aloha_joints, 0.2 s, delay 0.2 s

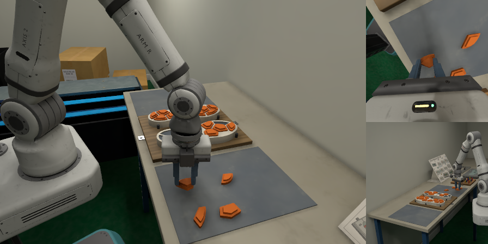R joints 51 18 128 0 34 74, 311 -310 32, 0 0 -100, 82 -58 0, 31. Torso joints 464. Base. Camera 27 -656 456, 54 68 -50, 79 -61 2
[0.888, 0.310, 2.232, -0.002, 0.597, 1.298, 0.28, 0.464, 0.000, 0.000, 0.000]

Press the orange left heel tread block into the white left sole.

[0.700, 0.166, 2.293, 0.005, 0.667, 1.432, 0.25, 0.464, 0.000, 0.000, -0.001]
